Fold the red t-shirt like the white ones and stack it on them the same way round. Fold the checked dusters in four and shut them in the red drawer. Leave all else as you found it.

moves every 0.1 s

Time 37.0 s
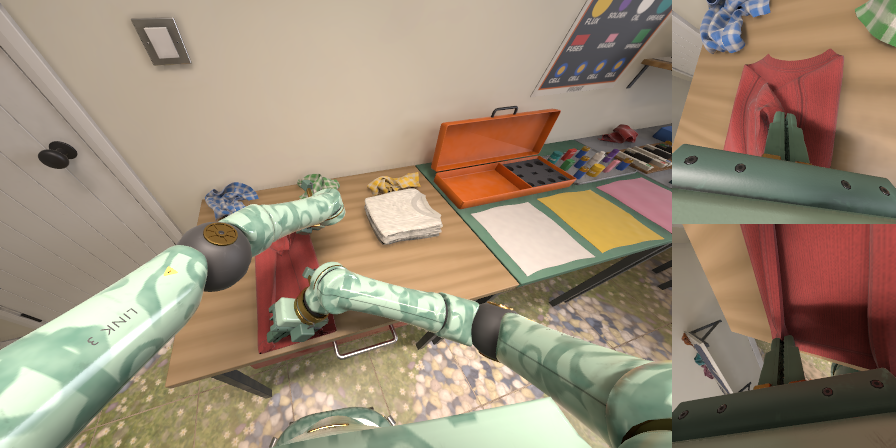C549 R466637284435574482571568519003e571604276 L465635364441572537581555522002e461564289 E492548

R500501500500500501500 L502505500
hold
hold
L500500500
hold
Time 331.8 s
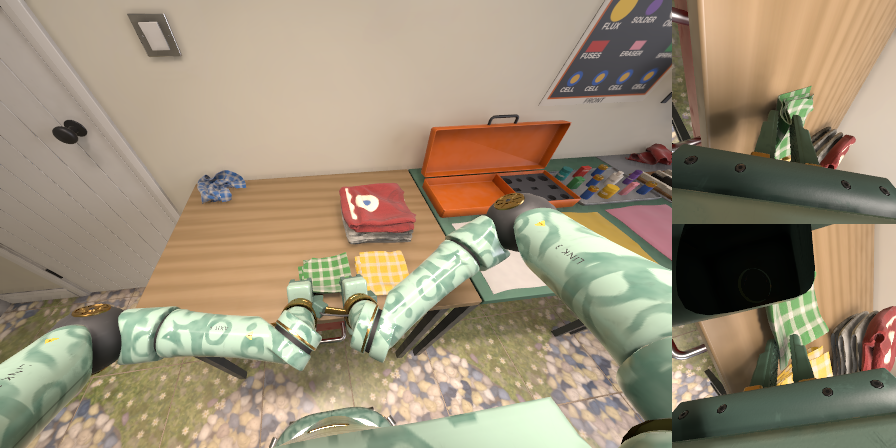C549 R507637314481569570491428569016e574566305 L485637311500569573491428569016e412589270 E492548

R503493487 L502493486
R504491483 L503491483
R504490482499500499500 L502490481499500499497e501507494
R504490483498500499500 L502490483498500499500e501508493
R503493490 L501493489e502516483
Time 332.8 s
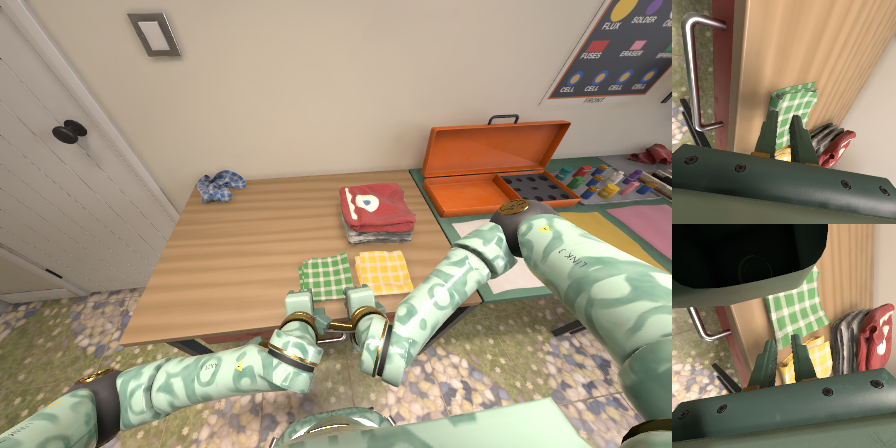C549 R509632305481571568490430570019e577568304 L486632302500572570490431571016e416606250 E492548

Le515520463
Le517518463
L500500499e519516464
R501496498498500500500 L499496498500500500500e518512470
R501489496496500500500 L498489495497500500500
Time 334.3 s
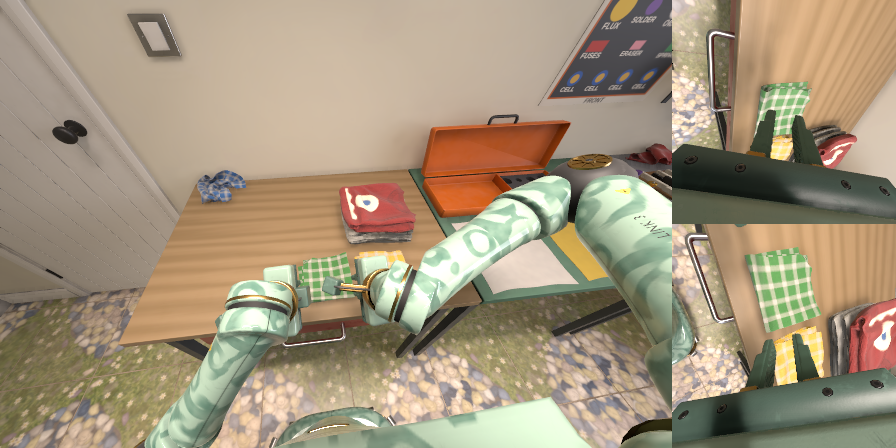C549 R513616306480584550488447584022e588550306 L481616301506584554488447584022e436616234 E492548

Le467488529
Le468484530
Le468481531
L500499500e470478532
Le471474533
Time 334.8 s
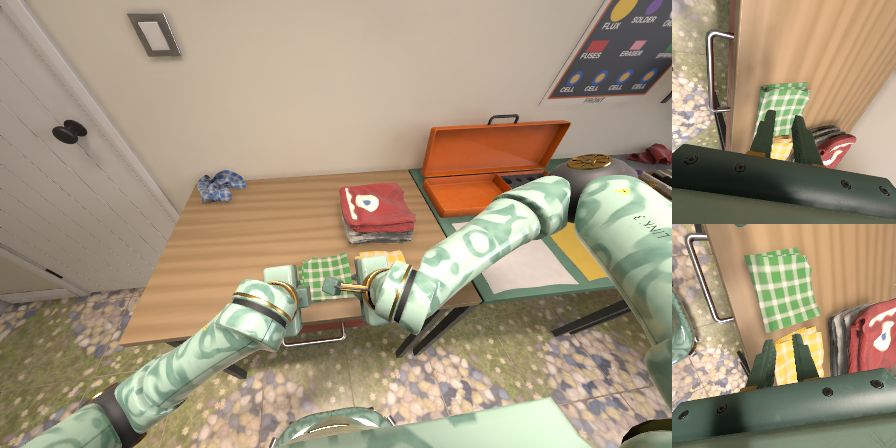C549 R513616306480584550488447584022e588550306 L481616301505584554488447584022e420607250 E492548

Le474471533
Le476468533
Le479465533
R502495502498500499500 L498494502498501499500e482465529
R505488505496500499500 L495488504495501498500e486472520
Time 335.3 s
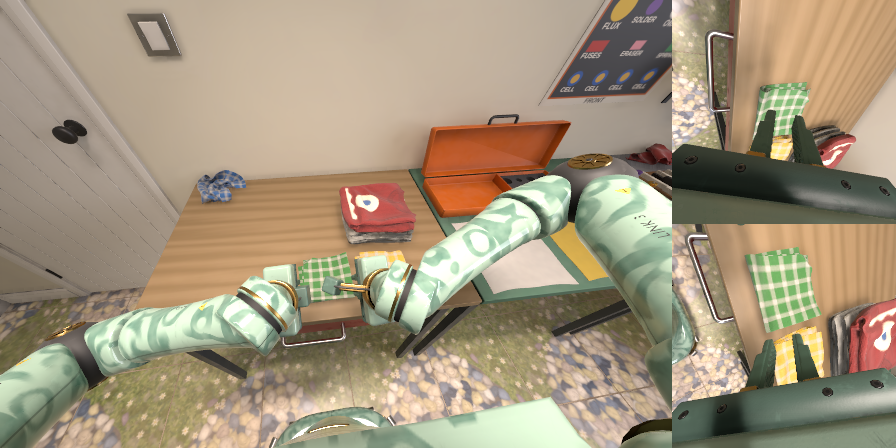C549 R513616306480585549488448585022e588549306 L481615301505585553488448584022e409591266 E492548

R506486506495500500500 L494486505494501498500
R505488505496500500500 L495488504
R503493503497500500500 L497493502498500499500
hold
hold
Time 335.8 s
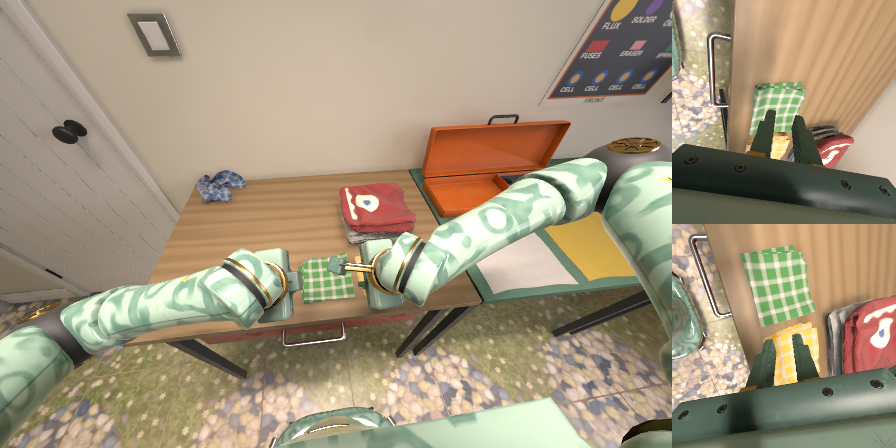C549 R515611308480588544488453588022e593544305 L478611303508588548487453588022e405585270 E492548

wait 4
R501500499 L500499500
hold
hold
R500500500
hold
B501501500
B504505500
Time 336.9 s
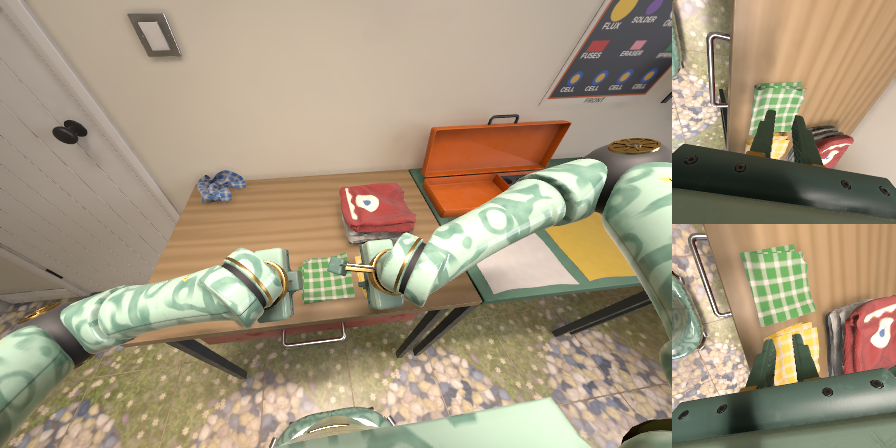C549 R515611308480588544488453588022e593544305 L478611303508587548487453587022e405585270 E492548

B509511500
B513517501
B517521501
B520525501
L500500500 B523529501
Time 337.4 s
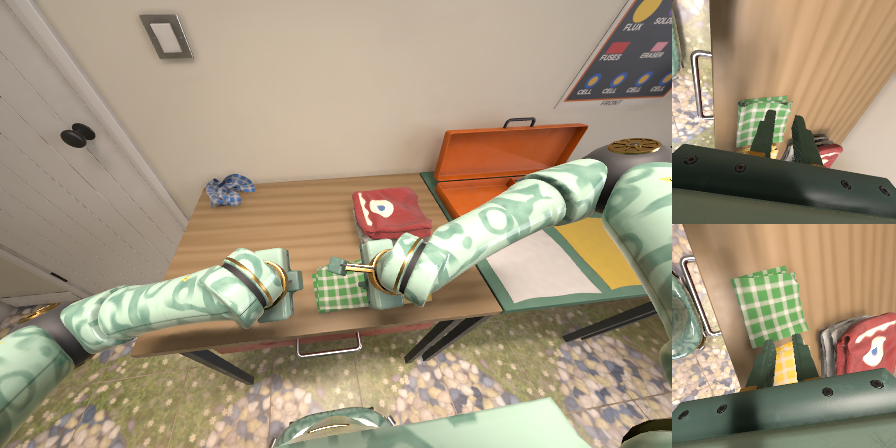C549 R515611308480588544488453588022e594544304 L478611303508587548487453587022e407585269 E492548

B526532501
B528534501
B528535501
B528534501
B527533501
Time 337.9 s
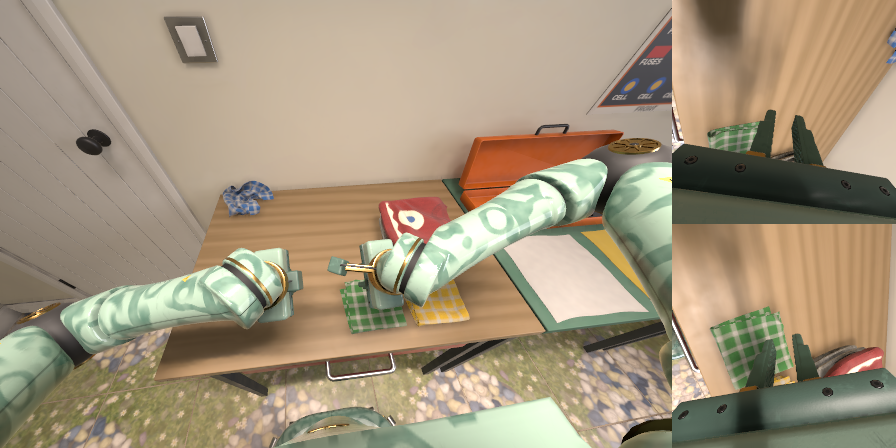C549 R516611308480588544488453588022e595544303 L478611303508587548487453587022e407585269 E492548

B526532501
B524530501
B521527501
B518523500
B514518500
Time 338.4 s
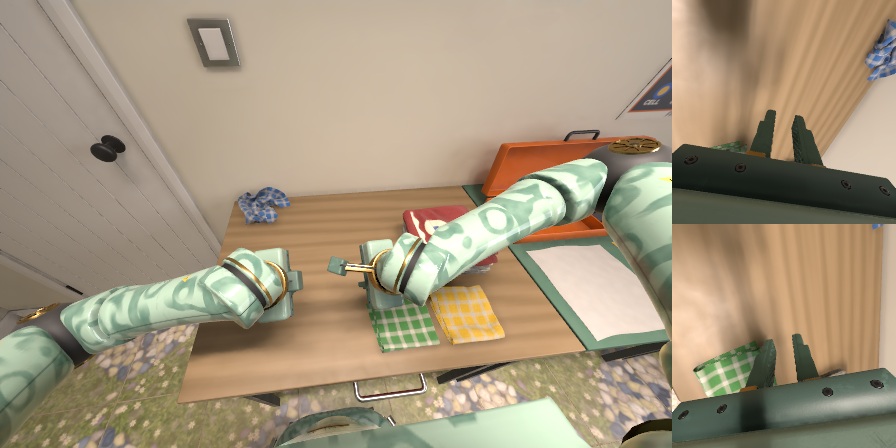C549 R516611308480588544488453588022e594544304 L478611303508587548487453588022e407585269 E492548

B510513501
B506507501
hold
hold
hold
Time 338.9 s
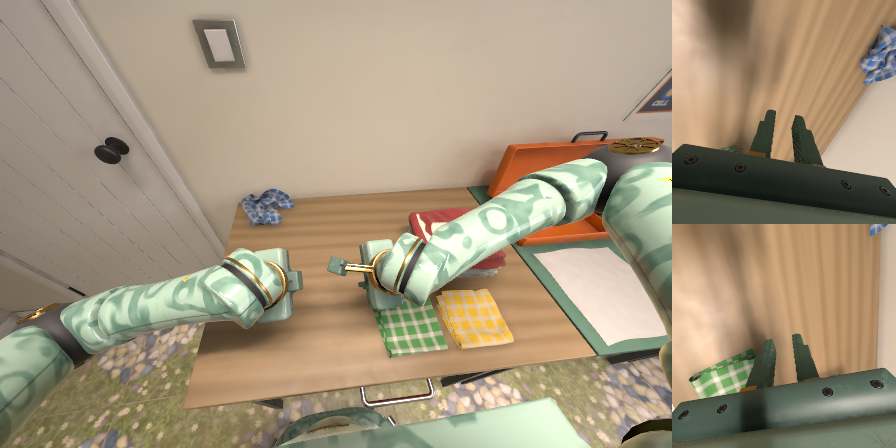C549 R515611308480588544488453588022e593544305 L478611303508587548487453588022e405585270 E492548

hold
hold
hold
B500500501
B501500509
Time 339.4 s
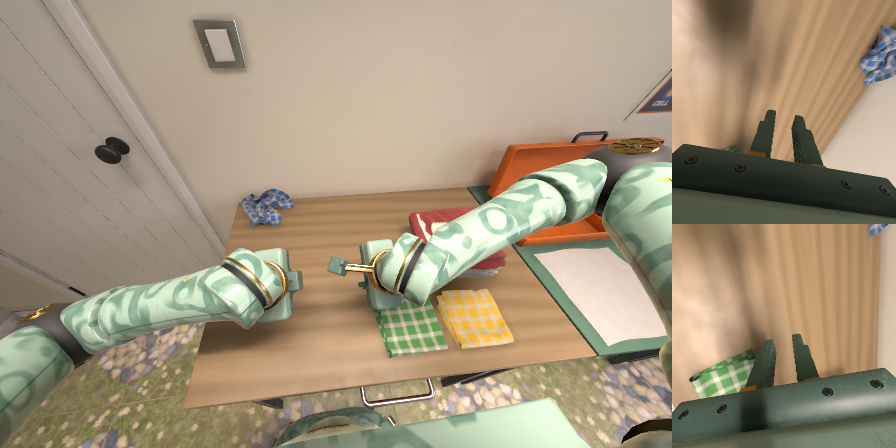C549 R516611308480588544488453588022e593544304 L478611303508587548487453587022e405585270 E492548

B502499526
B503499544
B504499555
B505499558
B504498551
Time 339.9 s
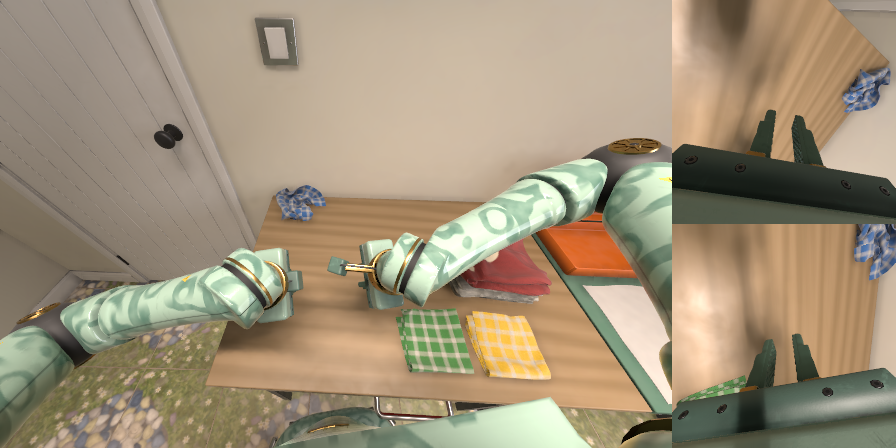C549 R516611308480588544488453588022e595544302 L478611303508587548487453588022e407585271 E492548

B503499537
B501499518
hold
hold
hold
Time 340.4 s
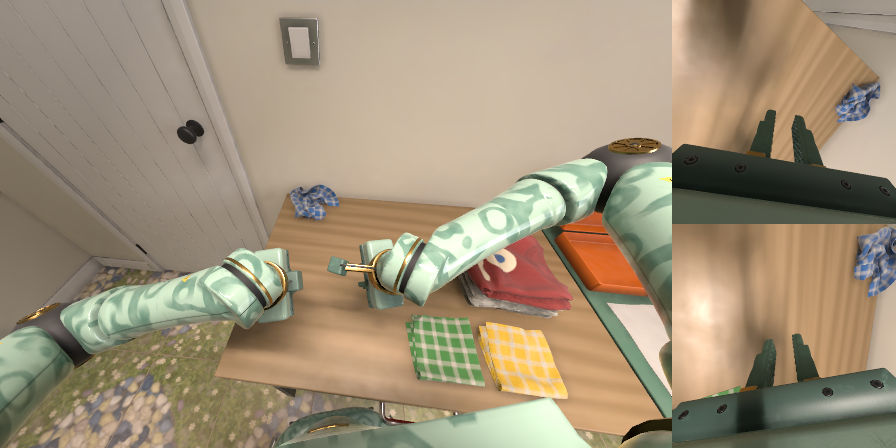C549 R515611308480588544488453588022e593544305 L478611303508587548487453587022e405585270 E492548

hold
B500500501
B500500511
B501500528
B502500544
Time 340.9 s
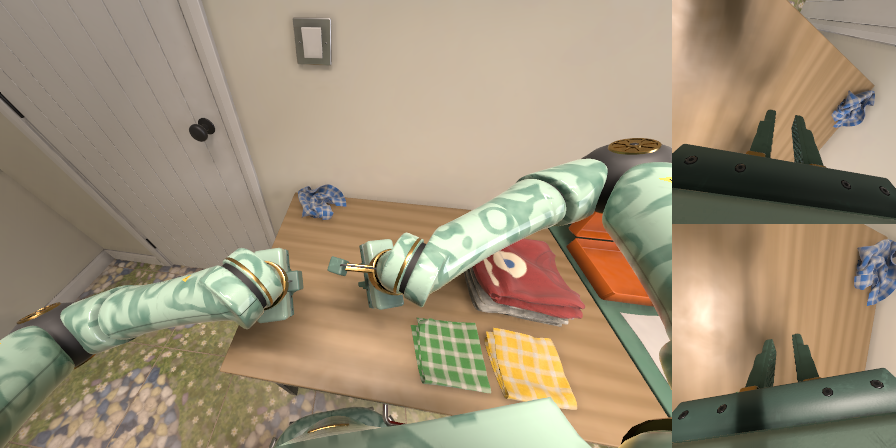C549 R515611308480588544488453588022e594544303 L478611303508587548487453587022e406585271 E492548

B502499554
B502499554
B501500544
B501500527
hold
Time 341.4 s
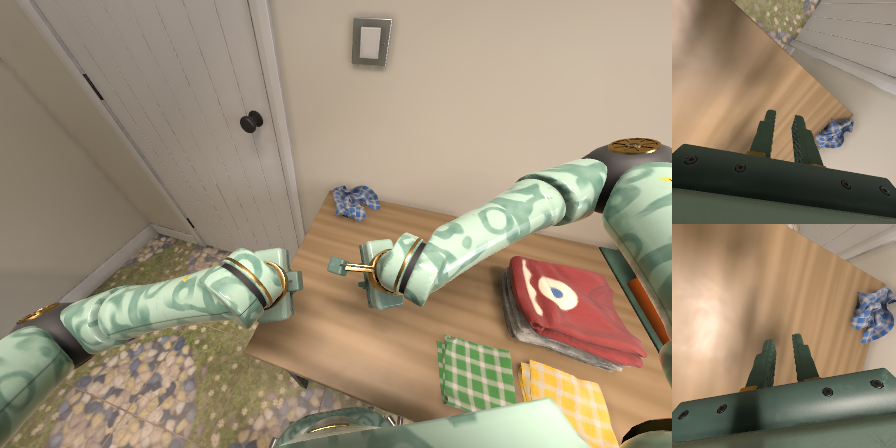C549 R516611308480588544488453588022e594544304 L479611303508587548487453587022e406585270 E492548

hold
hold
hold
hold
hold
hold
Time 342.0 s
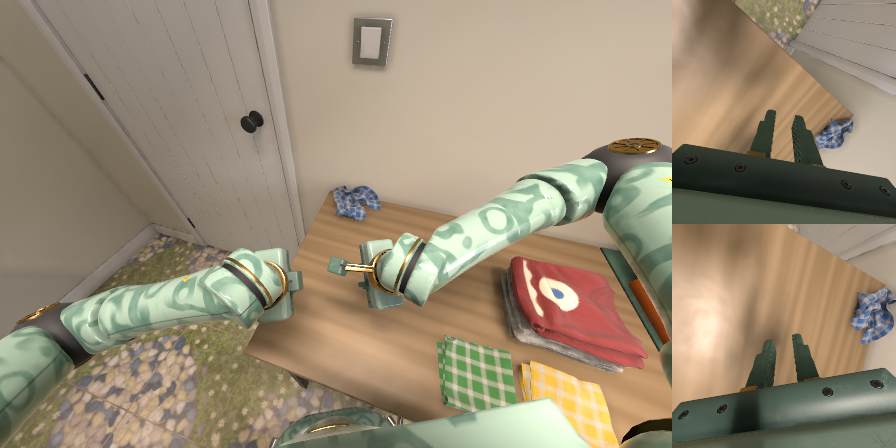C549 R516611308480588544488453588022e593544304 L478611303508587548487453588022e405585270 E492548

R504499503500503502503
R508499507499507504500
R513500513499511506500
R516500517499513507500
R517500519498515508500
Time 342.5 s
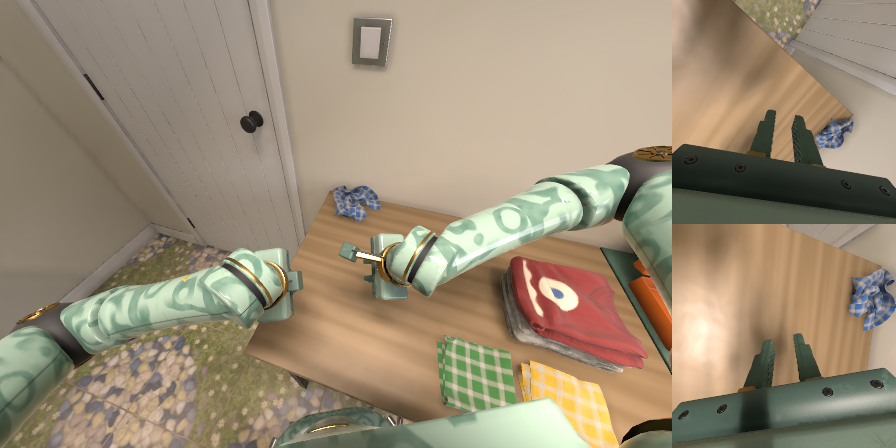C549 R521611313480587546504454589025e600545301 L478611303508587548487453588022e405585270 E492548

R516500519498515509500
R516501520498515509500
R516501521499515508500
R515501521499516508500
R514501522498516508500
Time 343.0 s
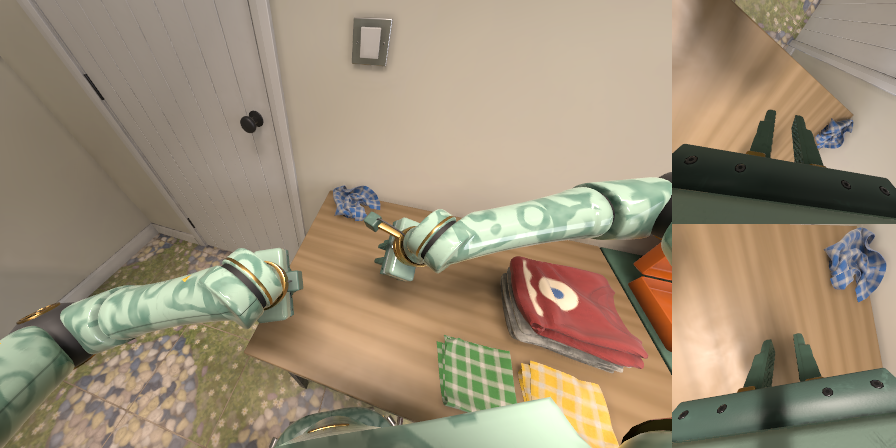C549 R529612324480585549535460585025e610547294 L478611303508587548487453588022e405585270 E492548

R513501522498515509500
R513502522499515509500
R512502523499515508500
R511501524498515508500
R510502524498515508500
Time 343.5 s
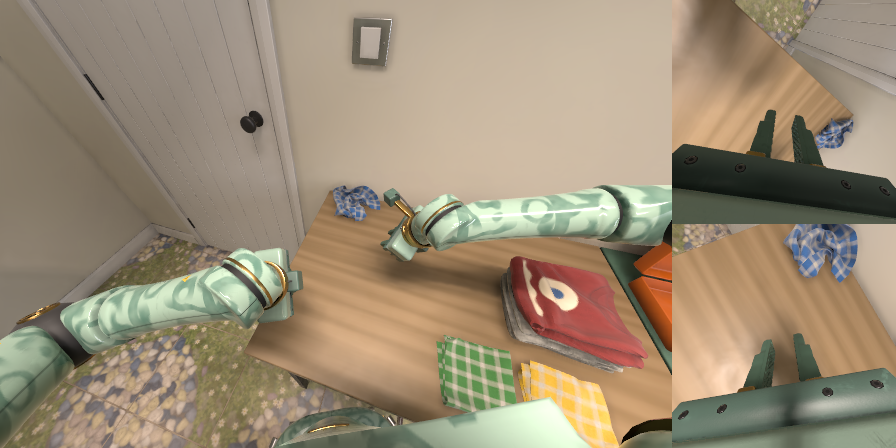C549 R536613336480584551562470572025e614548290 L478611303508587548487453588022e405585270 E492548

R509502525499515508500
R508503525499515508500e499501501
R507503525499515509500e496500503
R506503526499514508500e495502504
R505504528499513508500
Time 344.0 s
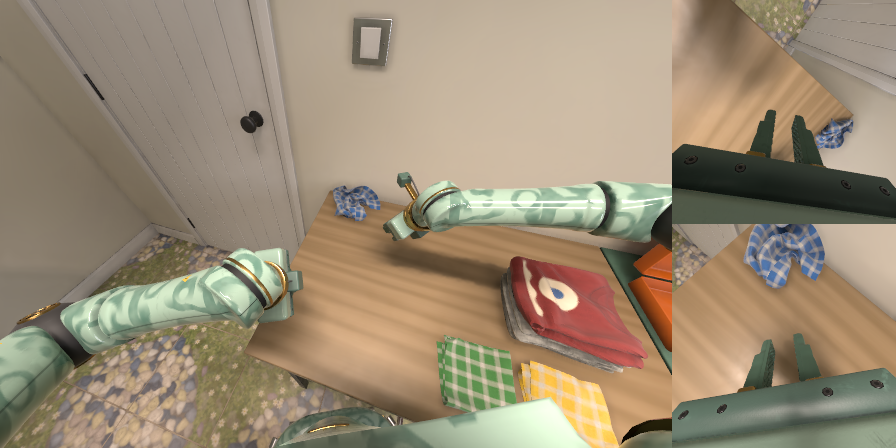C549 R540615350482582554583483553025e613549291 L478611303508588548487453588022e405585270 E492548

R504507530499510506500
R504510530499506505500
R503513530499504505500
R504516529499504504500
R503517529500503504500
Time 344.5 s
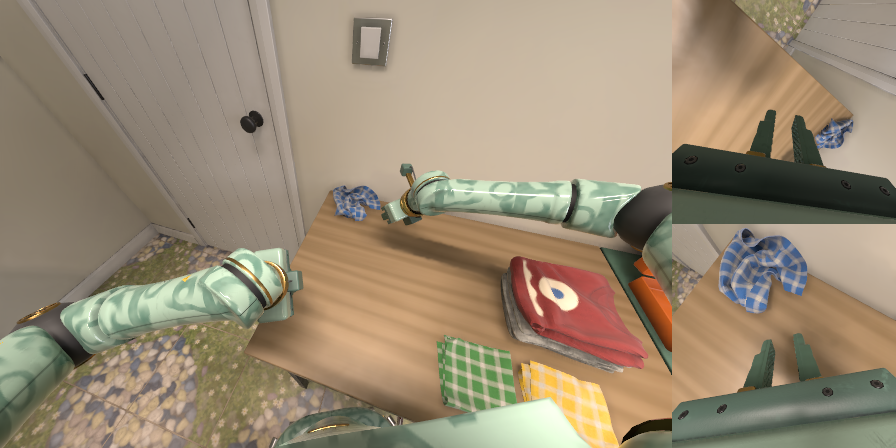C549 R542621366481582554590493542025e607553295 L478611303508587548487453587022e405585270 E492548

R502518528500503504500
R502519528500503504500
R501519527499503503500
R501515522500502502500
R500510515500502502500e487504506
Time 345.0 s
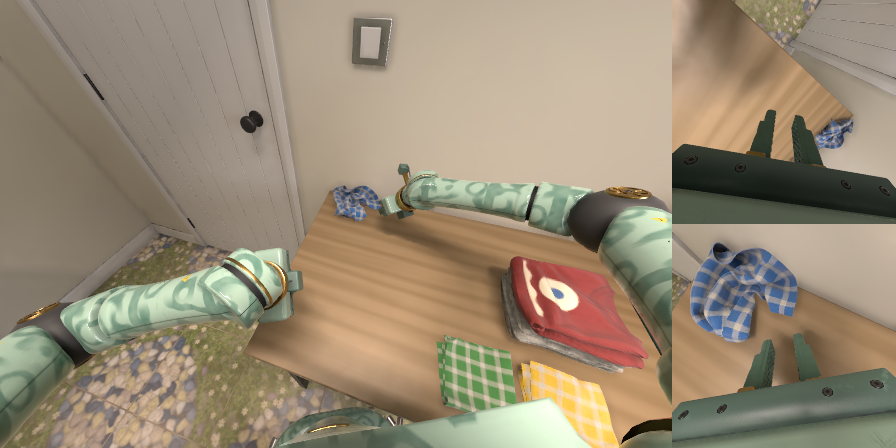C549 R544630380479581554593499537025e599559299 L478611303508588548487453588022e405585270 E492548

R500506507
hold
R500500500
hold
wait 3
R499499499
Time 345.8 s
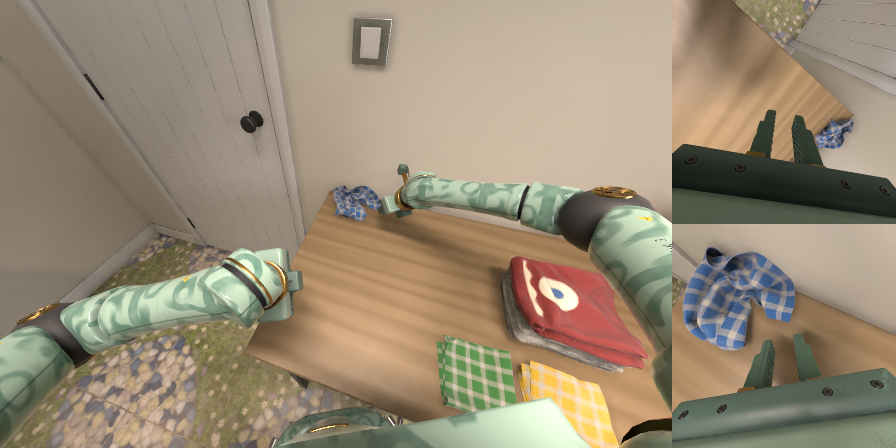C549 R544632382479581555593500536025e597559300 L478611303508588548487453588022e405585270 E492548

hold
hold
hold
R499500503
R499500506
R498501509
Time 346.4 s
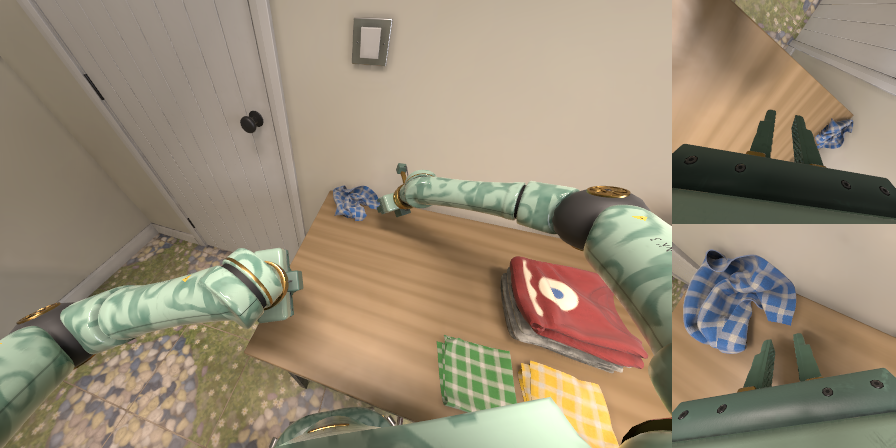C549 R543632384479581555593500536025e595559300 L478611303508587548487453588022e405585270 E492548

R498501512
R497502513
R497503513
R497505512
R497506512
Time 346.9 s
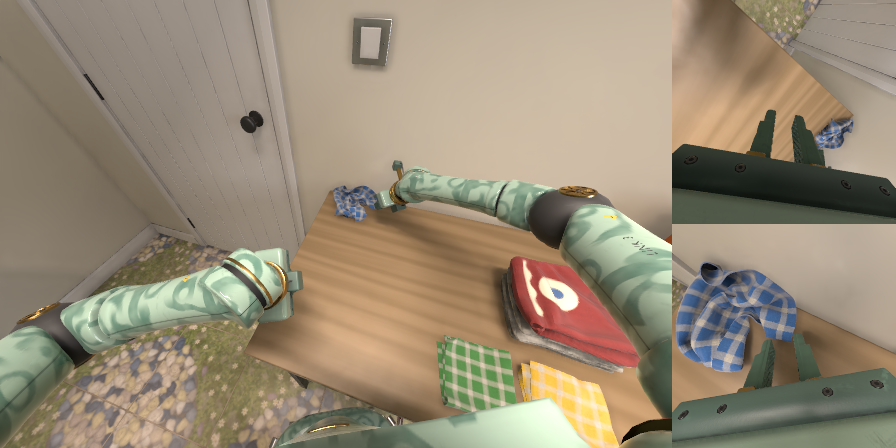C549 R542634390479581554593500536025e588561303 L478611303508587548487453588022e405585270 E492548

R497506512501500500500
R496507511
R496509509
R497509508
R498508506
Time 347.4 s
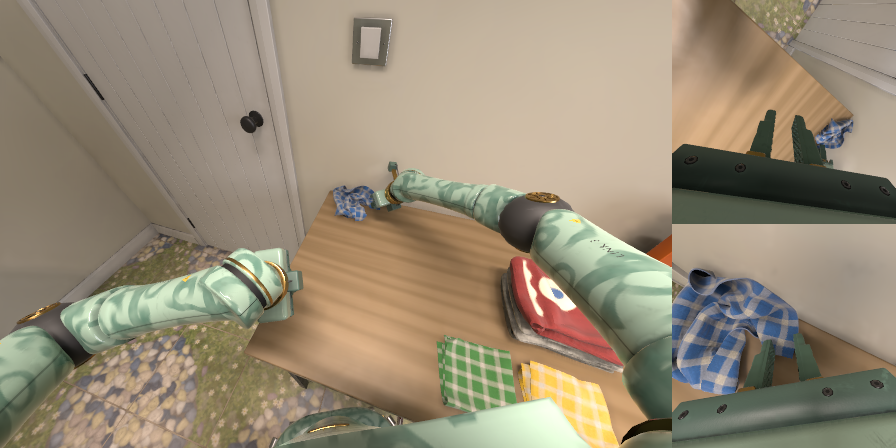C549 R540639396479581555593500536025e580565305 L478611303508587548487453588022e405585270 E492548

R498506503
R499503501
hold
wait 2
R500500500
R500501501
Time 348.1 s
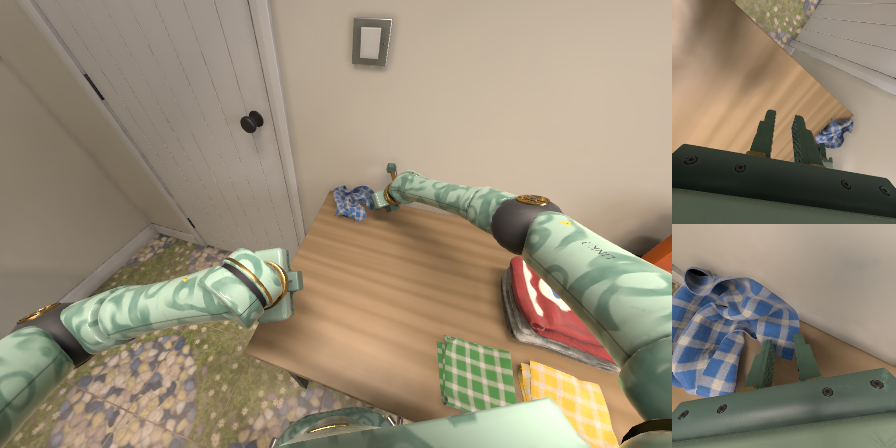C549 R540640396479581555593500536025e577567305 L478611303508587548487453587022e405585270 E492548

hold
hold
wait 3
R499502500
hold
hold
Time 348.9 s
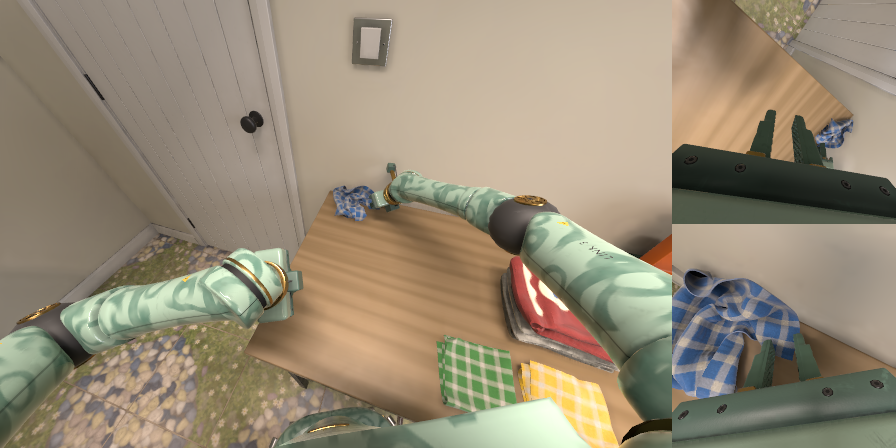C549 R540640397479581555593500536025e576567305 L478611303508587548487453587022e405585270 E492548

hold
hold
hold
R500502500500500500495
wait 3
R500502499499500500496
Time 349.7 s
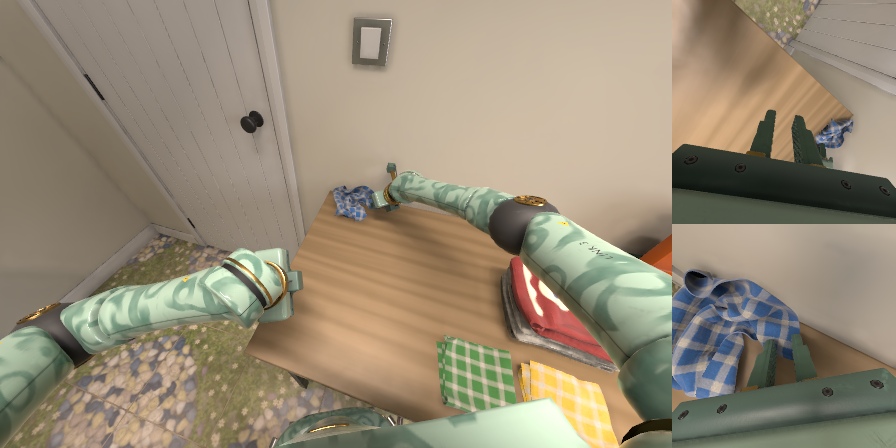C549 R540640397479580555593500536017e576567305 L478611303508587548487453587022e405585270 E492548

hold
hold
R499502500
R499502500500500500495
hold
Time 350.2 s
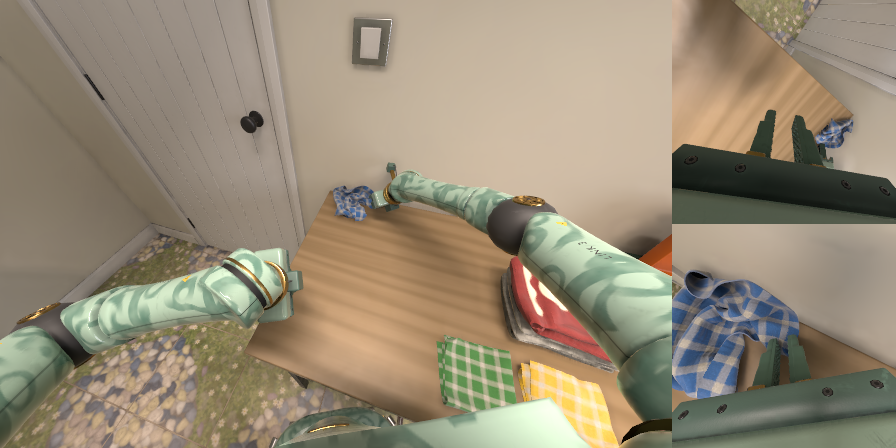C549 R539640397478581555593500536012e576567305 L478611303508587548487453587022e405585270 E492548

hold
hold
R500503499500500499497
hold
hold
hold
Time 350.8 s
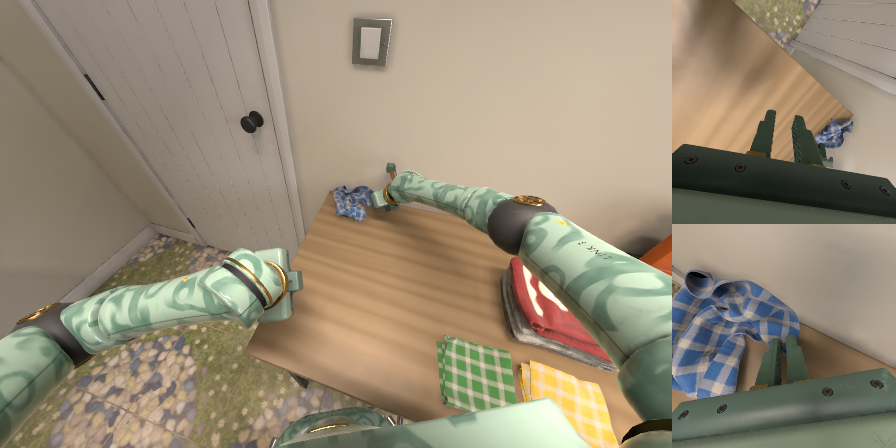C549 R539640397479580555593500536008e576567305 L478611303508587548487453587022e405585270 E492548

R501502499499500500497
hold
R500503500500500500504
hold
R500502499500499500495
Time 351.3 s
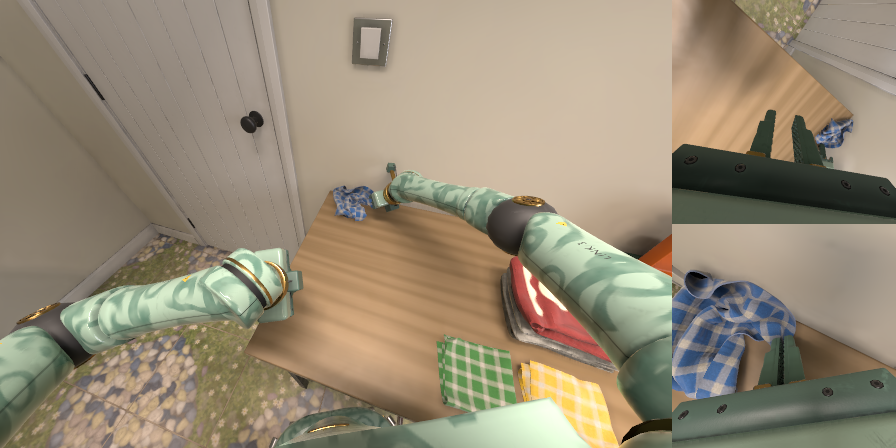C549 R540640397478580555593500536004e576567305 L478611303508587548487453587022e405585270 E492548

hold
hold
R500503499
hold
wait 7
R501496496499501499500 L498499500500499500500
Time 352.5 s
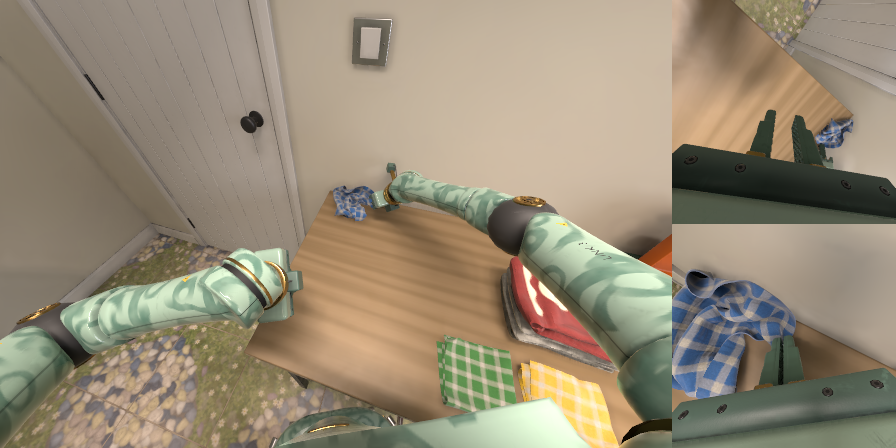C549 R540640397478580555593500537002e576568305 L478611303508587548487453587022e405585270 E492548

R502489492 L496499501500498500500
R503479488 L494497501500497499500
R502472485499500500500 L492497501500497499503
R501469484499501500500 L491496501500497499500
R499468485498502500500 L490496502500498498500
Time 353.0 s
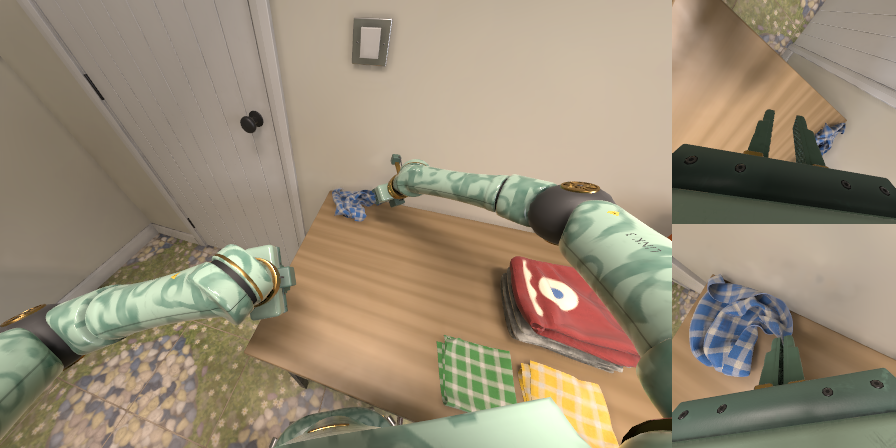C549 R540628390480581555594500535002e588560304 L474609304507587548482454587025e403584269 E492548

R498468486498503501500 L490496502500499497500
R496467487498503501500 L489496502500500497500
R496467487499503500500 L489495503500500497500
R496468487499503500500e510480499 L489495503501500497500
R495468487498503501500 L489495503500500497500
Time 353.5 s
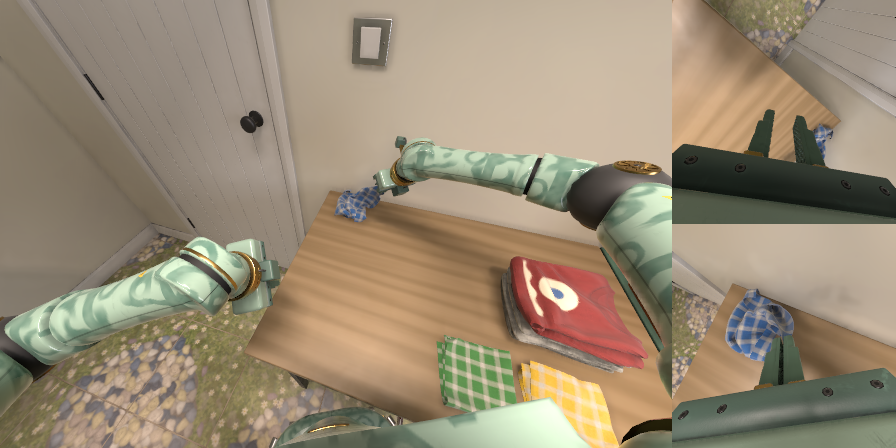C549 R538611384482582554595501530002e596551302 L469607305512587548479454587025e396582264 E492548

R495468487498503501500 L489495503500501497500
R494468487498503501500 L489495504500501497500
R494468486498504501500 L489495503500500497500
R494468486498504500500 L490495503500500497500
R493468485499503500500 L490495503500500496500
